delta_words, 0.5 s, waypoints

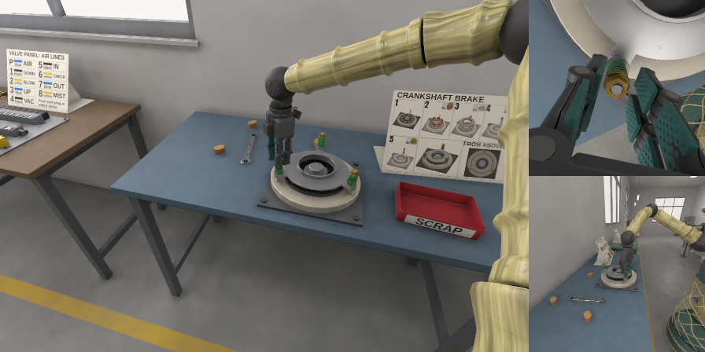R 46 467 681, 1 100 -1, 44 -1 -90, 31. Base. Camera 608, 0 62 78, 100 0 0

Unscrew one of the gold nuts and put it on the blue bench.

R right 1 up 1 away 1 cw 62 B500500500
